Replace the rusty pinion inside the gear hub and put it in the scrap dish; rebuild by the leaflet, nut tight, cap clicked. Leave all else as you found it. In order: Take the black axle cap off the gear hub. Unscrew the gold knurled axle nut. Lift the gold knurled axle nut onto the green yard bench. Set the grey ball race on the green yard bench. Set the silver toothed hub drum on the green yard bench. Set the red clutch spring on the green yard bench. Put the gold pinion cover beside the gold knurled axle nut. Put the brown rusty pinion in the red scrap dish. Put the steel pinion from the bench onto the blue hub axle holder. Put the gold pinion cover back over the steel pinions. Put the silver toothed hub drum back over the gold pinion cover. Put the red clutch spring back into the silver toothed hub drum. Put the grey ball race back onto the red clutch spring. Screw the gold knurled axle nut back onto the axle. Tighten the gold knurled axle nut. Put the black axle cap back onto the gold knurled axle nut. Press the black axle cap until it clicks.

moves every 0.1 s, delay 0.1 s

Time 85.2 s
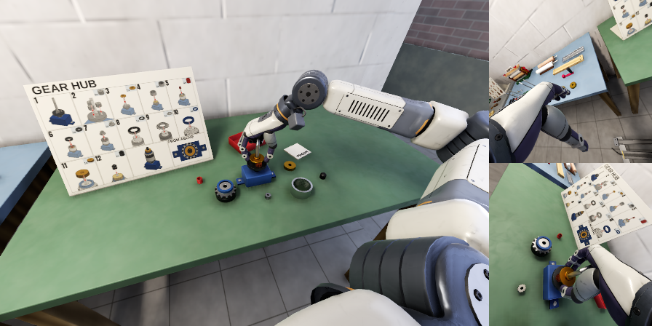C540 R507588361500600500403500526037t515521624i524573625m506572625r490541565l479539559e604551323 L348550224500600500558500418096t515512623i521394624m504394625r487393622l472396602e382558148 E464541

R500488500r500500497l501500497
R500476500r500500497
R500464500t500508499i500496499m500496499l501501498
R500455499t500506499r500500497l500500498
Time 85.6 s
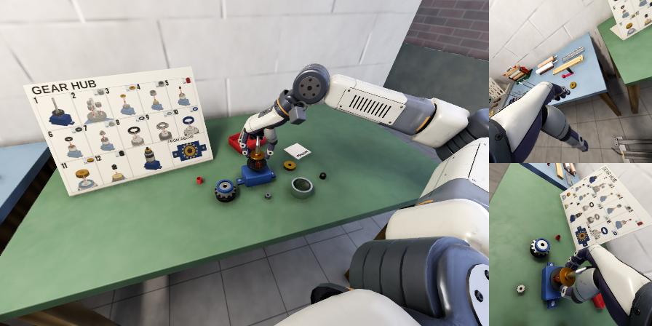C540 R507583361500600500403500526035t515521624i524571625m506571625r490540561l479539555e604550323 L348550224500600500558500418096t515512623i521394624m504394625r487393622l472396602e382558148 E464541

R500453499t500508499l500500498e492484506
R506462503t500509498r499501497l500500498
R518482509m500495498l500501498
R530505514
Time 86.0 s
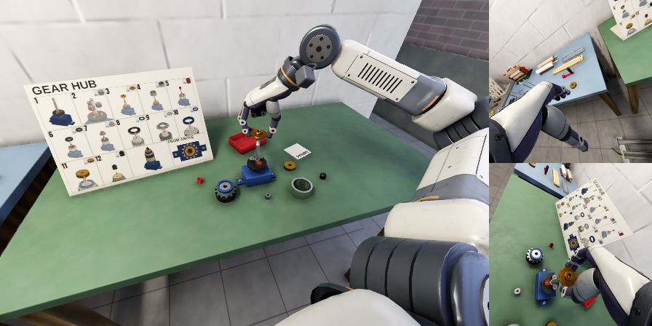C540 R507566361500600500403500526036t515520624i524571625m507571625r490541558l479540553e602546325 L349550224500600500558500418096t515512623i521394624m504394625r487393622l472396602e383558148 E464541

R539523518m500495499r500501499l500501499
R541533520l500501499
R539538519t501506500i499497500m500497500r500502499
R533540516t501506499r500501500
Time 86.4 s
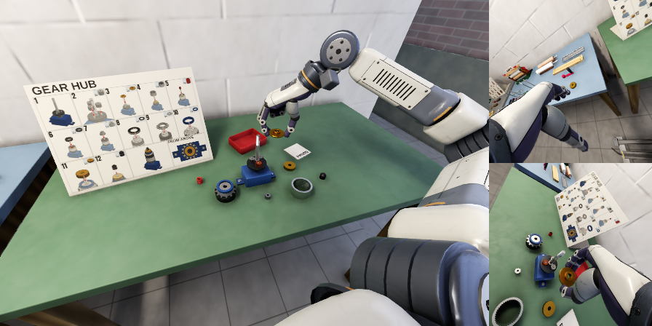C540 R522573368500600500403500526036t515521624i524571625m507571625r490542557l478541551e607553319 L348550224500600500558500418096t515512623i521394624m504394625r487393622l472396602e382558148 E464541

R527543512l500500501
R519545509e507514487
R512546506
R506542503
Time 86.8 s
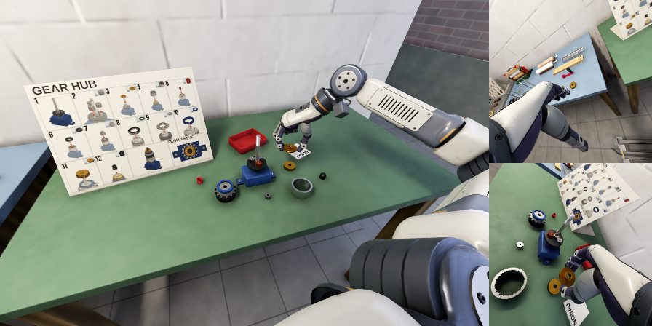C540 R533590373500600500403500526036t516520624i524572626m507571626r490543557l478542552e612559312 L348550224500600500558500418096t515512623i521394624m504394625r487393622l472396602e382558148 E464541

R502534501t500507499m500496498
R500522500t500504499i500498499m500498499
R500511500t500501500i500499500m500500501
R500504500t500498500i500502500m500502500
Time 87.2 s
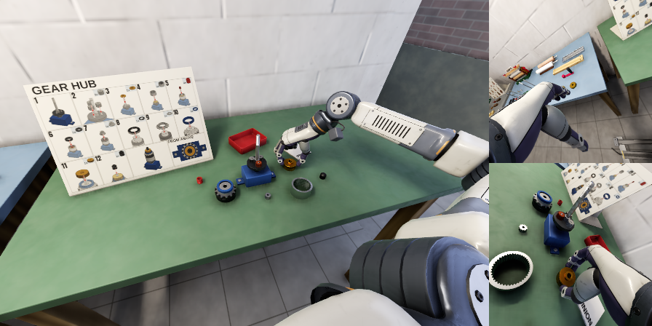C540 R535604374500600500403500526036t515520624i524572625m507571625r490543557l478542552e613561310 L348550224500600500558500418096t515512623i521394624m504394625r487393622l472396602e382558148 E464541

Rt500496500i500504500m500504500
Rt500491500i500510500m500511499r500499502l500499501
Rt500493500i500508500m500509500r500500503
Rt500497500r500500504l501498503
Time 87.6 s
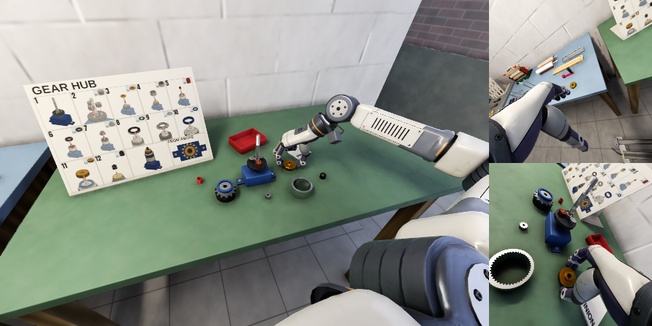C540 R535605374500600500403500526046t515515624i524577626m507577626r490542557l478541552e613561310 L348550224500600500558500418096t515512623i521394624m504394625r487393622l472396602e382558148 E464541

Rt500508500i500494500m500494500r500498508l501498507
R500492500t500514500i500488500m500487500
R500482500t500513500i500488500m500487500
R497466498t500502500i500499500m500499500r500500501
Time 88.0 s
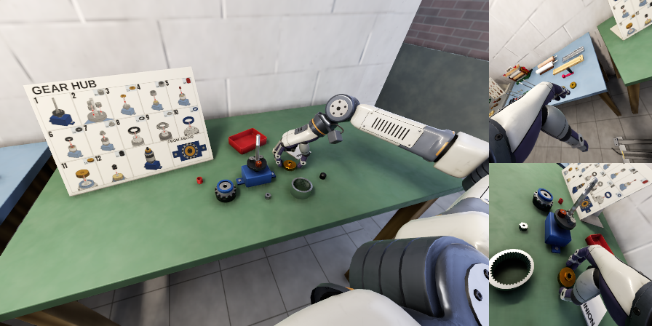C540 R535604374500600500403500526041t515519624i524575626m507575626r490540565l479539558e613561310 L348550224500600500558500418096t515512623i521394624m504394625r487393622l472396602e382558148 E464541

R494455496500501500500t500506499i499497499m499497499r500500498l500501499
R490452494500507500500t500510498i499494499m499495498r500500497l501500497
R488457492500516500500t500503500i500495500m500495500r500500501l501500500
R489469492500531501500i501500500m500499500r500500501e500502499
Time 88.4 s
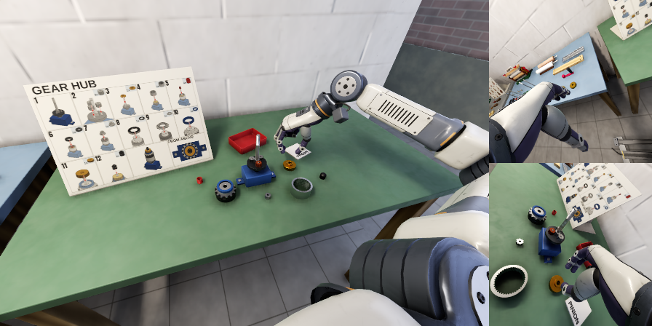C540 R533588373500600500404500529025t515528623i523568625m506568625r490540564l479539558e612559312 L348550224500600500558500418096t515512623i521394624m504394625r487393622l472396602e382558148 E464541

R491480494500544501500i501500500r500500502l500500502e501504498
R492486495500552502500t500501500i500499500m500499500r499500500e498500503
R492487495500554503500t500507498i499496499m500496499r500500498l500501498
R491488495500554503500t500501500i499500500m501500500r500501500l500501500
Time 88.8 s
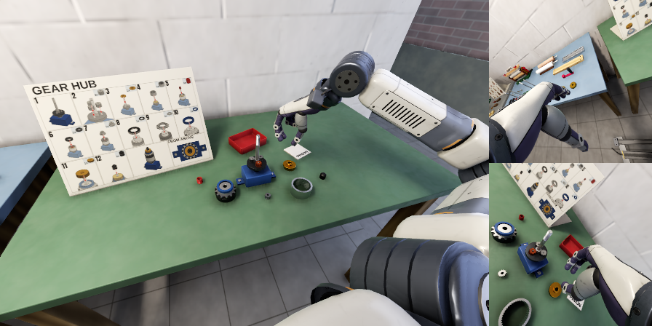C540 R529578370499600501433499575024t515528624i524566625m506567625r490540566l479539559e612559312 L348550224500600500558500418096t515512623i521394624m504394625r487393622l472396602e382558148 E464541

R490488494500555502500t500497501i500501501m500501501r500500501l500500501
R489488494500555502500m500502501
R488487493500553502500e460458538
R488488493500548501500e459459534
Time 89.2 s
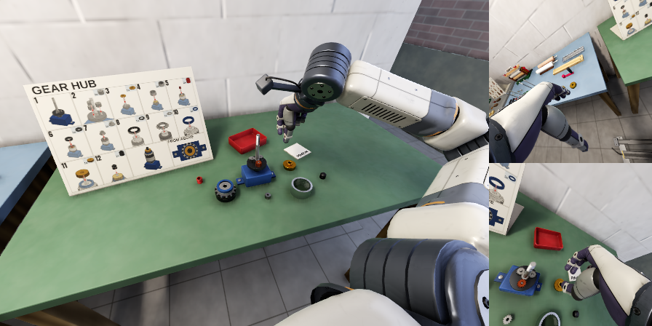C540 R525573367496600503503497600023t515528624i523566626m506566625r490540566l479539560e604549323 L348550224500600500558500418096t515512623i521394624m504394625r487393622l472396602e382558148 E464541

R489489494500542500500e461459526
R490491494499538501500e463451514
R489488493499542501500e459434504
R489485492499549501500e452428496
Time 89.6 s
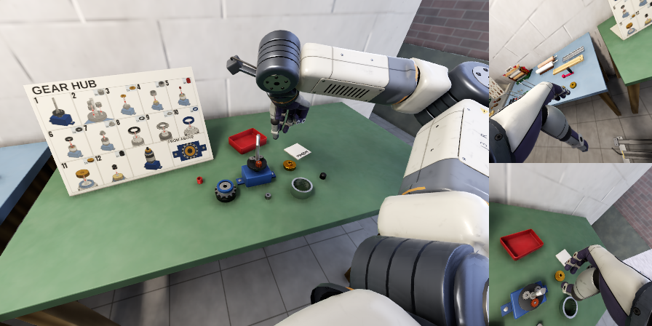C540 R520569365497600506560498580024t515527624i524566626m506566625r490540566l478539560e588532333 L348550224500600500558500418096t515512623i521394624m504394625r487393622l472396602e382558148 E464541

R488484491500554501500e448435492
R486484491500553502500e450448490
R479481488500538501500e456461490
R474482484500521501500e463471491
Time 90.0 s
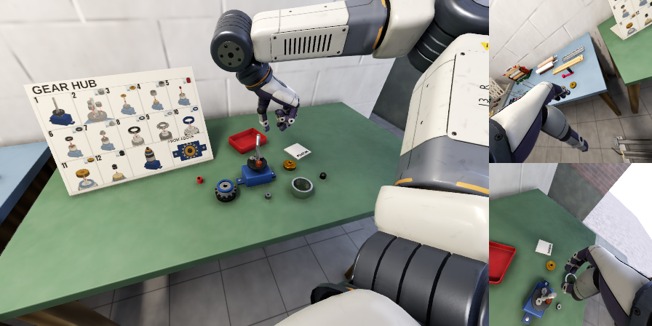C540 R516563362499600507598499521024t515527624i524566626m506566625r490540566l478539560e569506331 L349550224500600500558500418096t515512623i521394624m504394625r487393622l472396602e383558148 E464541

R480507486500508500500e476489499
R491537493e488506509
R499556499e493517515
R500556502e493516514
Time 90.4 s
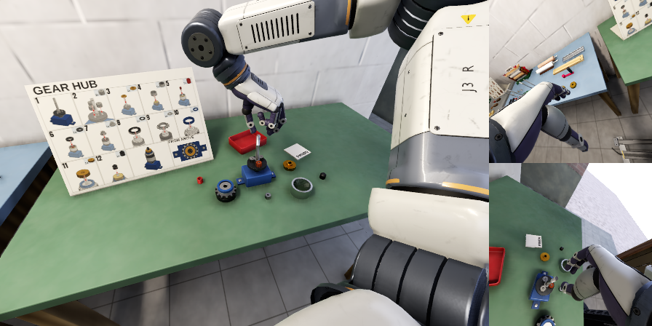C540 R508565357501600508600499502024t515527624i524566626m506566625r490540566l478539560e558500331 L349550224500600500558500418096t515512623i521394624m504394625r487393622l472396602e383558149 E464541

R500544501e490507508
R500529499e489497501
R500514499e493495498
Re498497498
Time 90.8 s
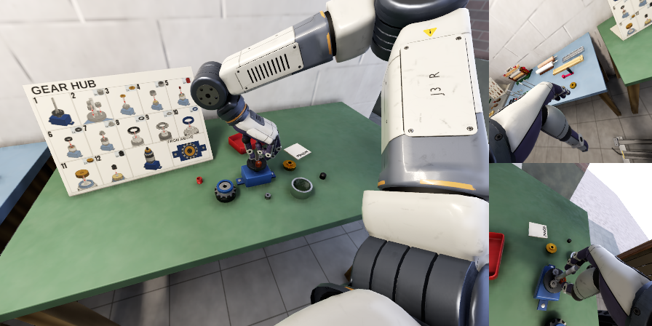C540 R508584357500600507600499502024t515527624i524566626m506566625r490540566l478539560e554504334 L348550224500600500558500418096t515512623i521394624m504394625r487393622l472396602e382558148 E464541

hold
R500500500
hold
hold
